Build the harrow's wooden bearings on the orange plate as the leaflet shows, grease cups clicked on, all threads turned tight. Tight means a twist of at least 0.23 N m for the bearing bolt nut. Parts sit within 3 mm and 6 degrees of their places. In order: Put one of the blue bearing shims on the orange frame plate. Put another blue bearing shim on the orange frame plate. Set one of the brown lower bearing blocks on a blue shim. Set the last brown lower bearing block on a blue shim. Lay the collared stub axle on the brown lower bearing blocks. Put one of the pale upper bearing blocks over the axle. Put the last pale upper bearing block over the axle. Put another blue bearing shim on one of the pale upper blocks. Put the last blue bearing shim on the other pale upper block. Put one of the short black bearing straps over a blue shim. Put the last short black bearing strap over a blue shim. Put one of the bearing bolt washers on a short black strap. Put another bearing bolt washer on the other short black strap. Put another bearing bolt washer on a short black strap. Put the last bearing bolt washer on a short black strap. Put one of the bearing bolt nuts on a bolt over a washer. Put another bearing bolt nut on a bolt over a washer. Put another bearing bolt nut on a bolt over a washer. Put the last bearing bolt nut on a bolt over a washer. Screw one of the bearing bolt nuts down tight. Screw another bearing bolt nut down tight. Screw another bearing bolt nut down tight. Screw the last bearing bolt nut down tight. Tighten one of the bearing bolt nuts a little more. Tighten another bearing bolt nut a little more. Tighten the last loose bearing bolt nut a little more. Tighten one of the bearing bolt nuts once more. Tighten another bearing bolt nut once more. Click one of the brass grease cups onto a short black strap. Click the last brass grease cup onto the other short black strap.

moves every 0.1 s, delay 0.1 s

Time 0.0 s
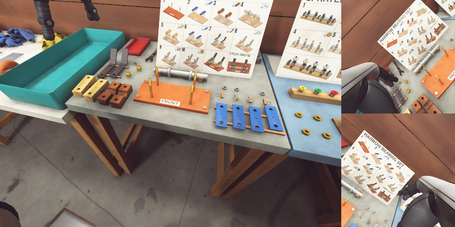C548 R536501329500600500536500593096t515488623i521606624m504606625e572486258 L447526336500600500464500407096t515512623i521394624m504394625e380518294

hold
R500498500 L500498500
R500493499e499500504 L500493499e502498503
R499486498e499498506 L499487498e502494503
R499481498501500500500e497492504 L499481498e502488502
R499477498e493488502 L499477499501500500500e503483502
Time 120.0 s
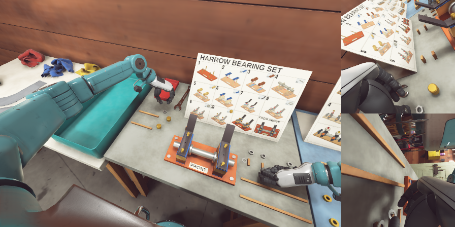C548 R584639303477577560405496468012t517528606i518566608m506544574e623547239 L489622378499600500402499482018t515470624i521437626m504437626e421568321

R498505503
hold
R500500500
hold
Rt500502500i500498500
Rt500505500i500495500
hold
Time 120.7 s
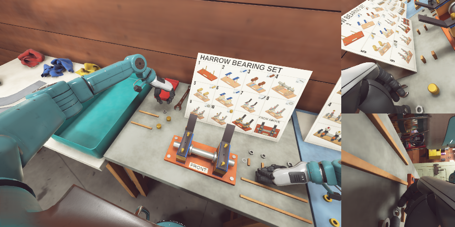C548 R583640305477577560405497468011t517528606i518565608m506544574e622549240 L489622378499600500402499482018t515470624i521437626m504437626e421568321

Ri501495500
Ri501495500
Rt500497500i500498500
Rt501499500i500498499m500500499
Rt501502499i500498498m500500497
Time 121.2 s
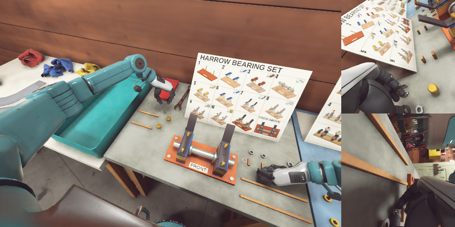C548 R583640305477577560405497468006t517531606i518560608m506544574e622549240 L489622378499600500402499482018t515470624i521437626m504437626e421568321

Rt501504499i501496498
Rm500500497
Rm500500497
Rm500500497
Rm500500497
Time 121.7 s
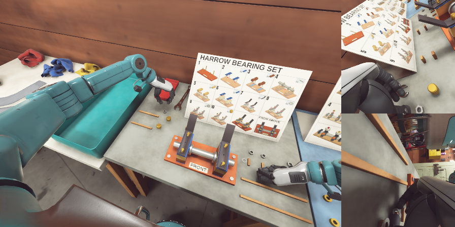C548 R583640305477577560405497468005t518532606i518560608m506544571e622549240 L489622378499600500402499482018t515470624i521437626m504437626e421568321

R500500500m500500497
R500497500
R500492500m500500497
R500487501e503495493
R500482500e505495488
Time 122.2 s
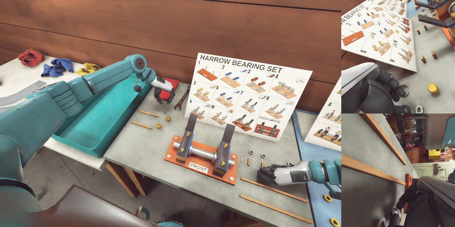C548 R583639305477577560405497468005t518532607i518560608m506544566e622548239 L489622378499600500402499482018t515470624i521437626m504437626e421568321

R499476500e506492485
R496472502499501500500e506490485
R483470507495505499500e503487495
R468471512491508499500e499483507
R457474517489510498500e493478522
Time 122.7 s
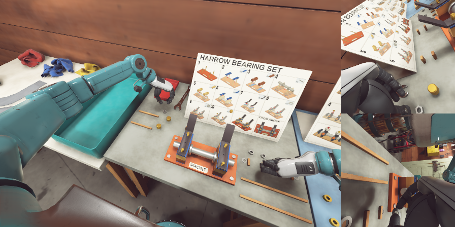C548 R580626306480579558404496471005t518532607i518560608m506544565e625544234 L489622378499600500402499482018t515470624i521437626m504437626e421568321

R454478518487512498500
R453480518487512499500
R453481518487512499500
R453486518487513499500
R452492519486513500500
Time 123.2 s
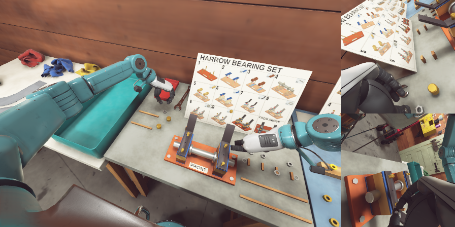C548 R554614315494591540400496495005t518532607i518560608m506544565e616529252 L489622378499600500402499482018t515470624i521437626m504437626e421568321

R452498520486513502500
R452502520487513503500
R451504519487512503500
R452505519487512503500
R457505517489512503500
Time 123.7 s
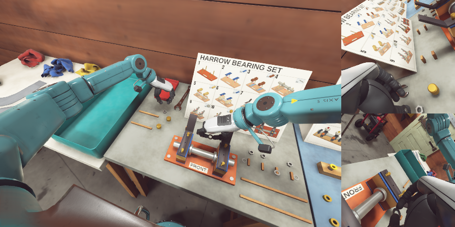C548 R529614325498599516402495519005t518532607i518560608m506544565e592521273 L489622378499600500402499482018t515470624i521437626m504437626e421568321

R463505515490510503500
R472503511493507502500
R481502508495505502500
R490501504498503501500
hold
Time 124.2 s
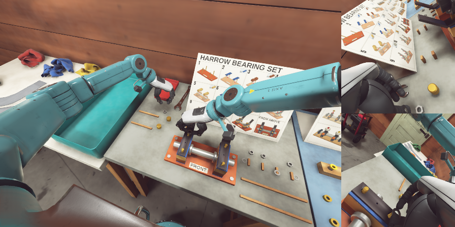C548 R514616330496600502406495534005t518532607i518560608m506544565e574523282 L489622378499600500402499482018t515470624i521437626m504437626e421568321

hold
hold
hold
hold
R501502500
R501505500
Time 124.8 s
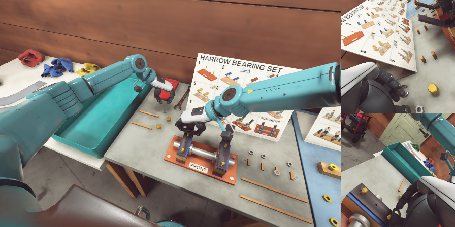C548 R513616330496600502406495535005t518532607i518560608m506544565e574523282 L489622378499600500402499482018t515470624i521437626m504437626e421568321

R501506500
R500505500
R500505500
R500505500
R500505500
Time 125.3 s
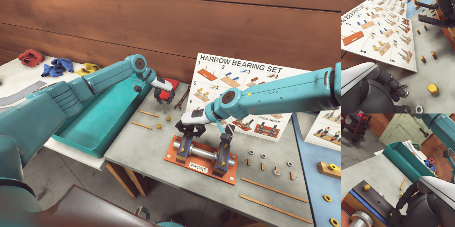C548 R513619330496600502406495535005t518532607i518560608m506544565e574525283 L489622378499600500402499482018t515470624i521437626m504437626e421568321

R500505500
R500506500
R500506500t499502498m500501500
R500505500
R500500500
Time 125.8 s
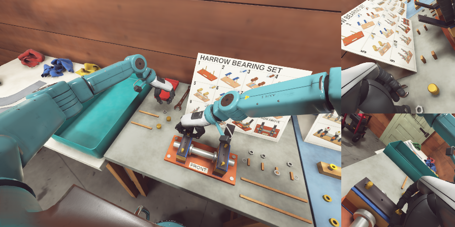C548 R513621331496600502406495535005t518532606i518560608m506544565e574528283 L489622378499600500402499482018t515470624i521437626m504437626e421568321

hold
hold
hold
hold
hold
R500499500t499501500i500497499
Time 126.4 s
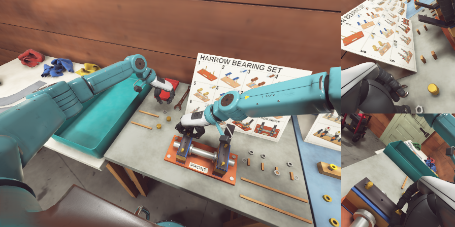C548 R513621330496600502406495535005t518532606i518560608m506545565e574527283 L489622378499600500402499482018t515470624i521437626m504437626e421568321

Rt500501500i500499500
R500499500t500499500i500501500
R501497500t500498500i500502500
R505488498t500497500i500503500
R512480495t499494501i499506500m500499503
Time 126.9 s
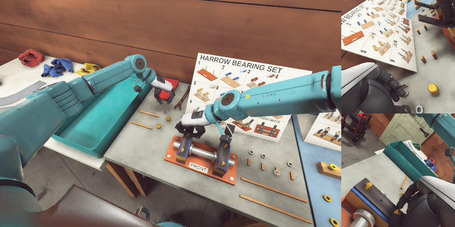C548 R513620330496600502406495535007t518531606i518562608m506545565e574527283 L489622378499600500402499482018t515470624i521437626m504437626e421568321

R529483489t499495500i499506499m500499505
R545490483499500500500m500500506e543492480
R554495481m500500506e550499475
R555497480
R554498480m500500503
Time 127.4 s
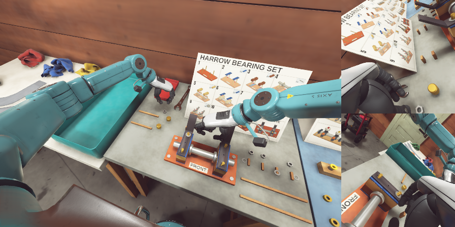C548 R533614323495600502406495535015t517526606i517568607m506544572e590521275 L489622378499600500402499482018t515470624i521437626m504437626e421568321

R554500480
R554506481m500500501e538510468
R553512481e537520464
R552516481e534529464
R552518481e529529463
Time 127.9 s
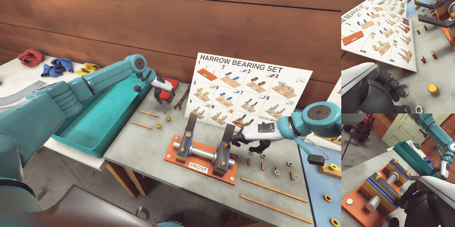C548 R562616313495600502406495535015t517526606i517568607m506544574e611525257 L489622378499600500402499482018t515470624i521437626m504437626e421568321

R551520481499501500500e524532463
R550520482e519532465
R547519483
R540516485
R530511490500500499500
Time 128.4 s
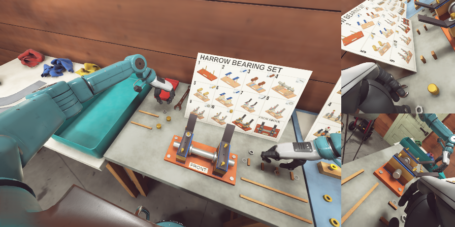C548 R586625304495600501407495536015t517526606i517568607m506544574e623541239 L489622378499600500402499482018t515470624i521437626m504437626e421568321

R521508493
R510504497
R503501499
hold
hold
R500507501t500501500
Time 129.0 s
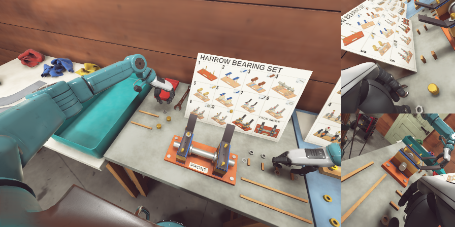C548 R596629300496600501407496536015t517526606i517568607m506544574e624543236 L489622378499600500402499482018t515470624i521437626m504437626e421568321

R499514502t500503499i500497499m500500498
R499521502500499500500t500501500i500499500m500500501
R498523502t500502499i500498499m500500499
R499519501t500501501i500499501m500500501
R499512501t500501500i500499500
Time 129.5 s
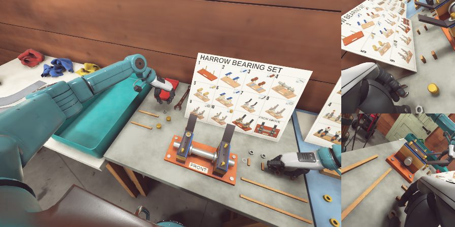C548 R595637301496600501406496535013t517527606i517567607m506543574e623548239 L489622378499600500402499482018t515470624i521437626m504437626e421568321

R500506500t500502499i500497499m500500498
Rt500500499i500499500m500500501
Rt500500501m500500501
Rt500499501i500501501
Rt500501501i500498501
R500501500t501504500i501495500
Rt501505500
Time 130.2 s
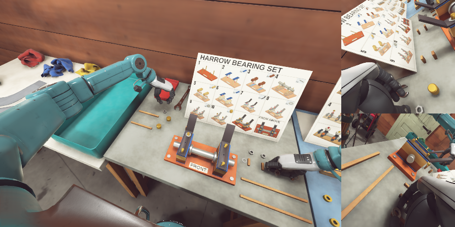C548 R595640301496600501406496535011t517529606i518565608m506543574e622550240 L489622378499600500402499482018t515470624i521437626m504437626e421568321

Ri500495500
Rt500499500i500499500
Rt500501498i500497498m500500498
Rm500500497
Rt500503498i501496498m500500497
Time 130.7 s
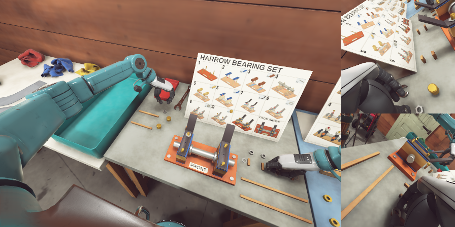C548 R595640301496600501406496535007t518531606i518561608m506543574e622550240 L489622378499600500402499482018t515470624i521437626m504437626e421568321

Rt500503499m500500497
Rm500500497
Rm500500497
Rm500500497
Rt499501500i500497499m500500497
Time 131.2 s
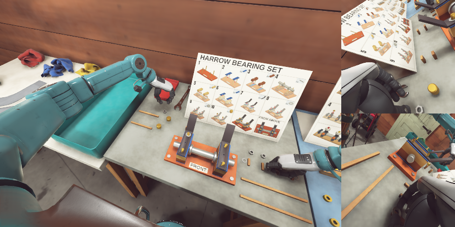C548 R595640301496600501406496535006t518532606i518561608m506544569e622550240 L489622378499600500402499482018t515470624i521437626m504437626e421568321

hold
Rm500501500
Rm500500501
Rt500501499
hold
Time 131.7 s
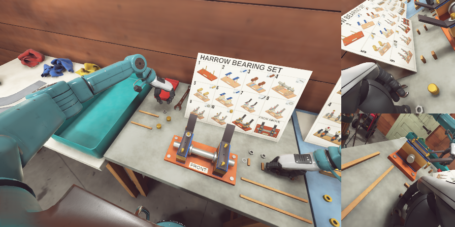C548 R595640301496600501406496535006t518532606i518561608m506544567e622550240 L489622378499600500402499482018t515470624i521437626m504437626e421568321

Rt500502499i501496498m500500499
Rt500500499i501497499
Rm500501500
Rm500500501
R500500500t500501500
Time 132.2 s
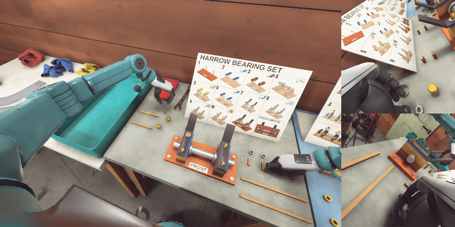C548 R595640301496600501406496535006t518531606i518561608m506544567e622550240 L489622378499600500402499482018t515470624i521437626m504437626e421568321

R500496500
R500492500
R500487500
R500482500
R499476500
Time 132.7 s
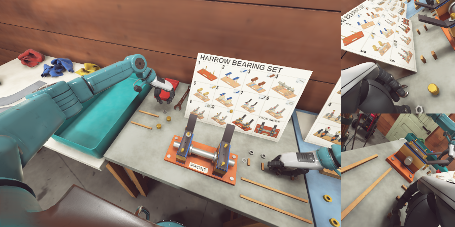C548 R595637301496600501406496535006t518532607i519561608m506544567e623548239 L489622378499600500402499482018t515470624i521437626m504437626e421568321

R496472502
R484472506
R469475511
R459480514
R455483516
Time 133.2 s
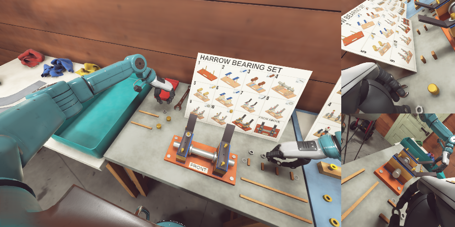C548 R588624304496600501406496535006t518532607i519561608m506544567e623540238 L489622378499600500402499482018t515470624i521437626m504437626e421568321

R454486516
R454488516
R454490516e482486530
R454492516e480487530
R458495515
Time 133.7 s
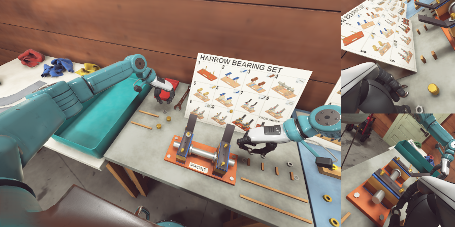C548 R562616313496600501406496535006t518532607i519561608m506544567e617533251 L489622378499600500402499482018t515470624i521437626m504437626e421568321

R463498513
R472501510
R481503506
R491503503
hold
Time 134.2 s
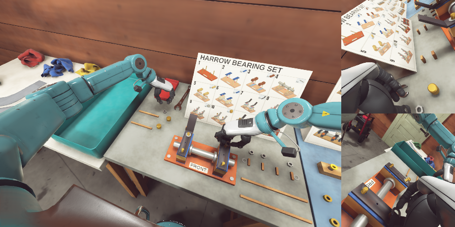C548 R546616318496600501406496535006t518532607i519561608m506544567e607531263 L489622378499600500402499482018t515470624i521437626m504437626e421568321

hold
R500500500
hold
R500502500
R500505500501501500500
R500506500
R500505500
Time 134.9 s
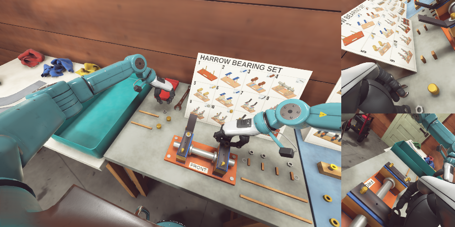C548 R546617318496600502407495535006t518532607i519561608m506544567e607531264 L489622378499600500402499482018t515470624i521437626m504437626e421568321

R500505500
R500505500
R500505500
R500505500
R500505500
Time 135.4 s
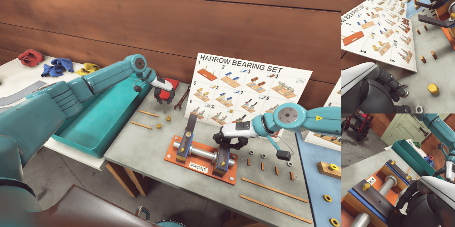C548 R546620318496600502407495536006t518532607i519561608m506544567e607533264 L489622378499600500402499482018t515470624i521437626m504437626e421568321

R500505500
R500505500
R500506500
R500500500
hold
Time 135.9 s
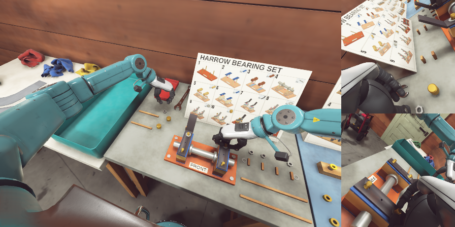C548 R546621319496600502407495536006t518532606i519561608m506544567e607535265 L489622378499600500402499482018t515470624i521437626m504437626e421568321

hold
hold
hold
hold
Re501503499
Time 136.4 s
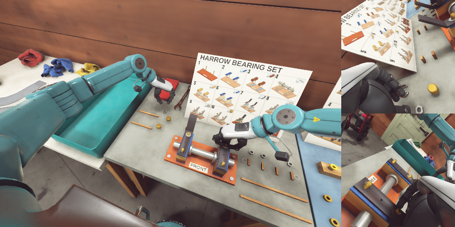C548 R546621319496600502407495535006t518532606i519561608m506544567e606534264 L489622378499600500402499482018t515470624i521437626m504437626e421568321

Re506511494
Re508519492
R500500500t499501499e509523490
Ri500497498e507525491
Rm500500499e506527490
